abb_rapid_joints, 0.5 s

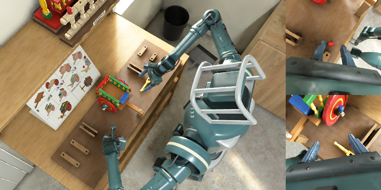R joints 92 47 -121 121 -133 36 47, 431 -100 133, 38 42 -82, 75 -66 1, 82. L joints 56 75 -84 119 -94 43 -33, 377 229 104, 18 -49 -86, -94 -34 0, 42. Torso joints 466. Base. Camera 140 535 1547, 16 -37 -92, -84 -54 7
T_ROB_R: MoveAbsJ [92.1,47.2,-121.1,121.4,-133.2,36.5,47.4], vmax, fine, tool0;
T_ROB_R: g_MoveTo 81.9;
T_ROB_L: MoveAbsJ [56.1,74.8,-84.4,118.7,-94.4,42.9,-32.7], vmax, fine, tool0;
T_ROB_L: g_MoveTo 42.2;
Set_torso [466.2];
Set_base [0.0,0.0,0.0];

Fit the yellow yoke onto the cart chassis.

T_ROB_R: MoveAbsJ [96.2,54.6,-129.0,112.2,-88.8,23.7,-18.0], vmax, fine, tool0;
T_ROB_L: MoveAbsJ [55.9,74.6,-84.5,118.4,-94.8,42.6,-32.7], vmax, fine, tool0;
Set_torso [469.2];
Set_base [-0.1,0.0,0.0];
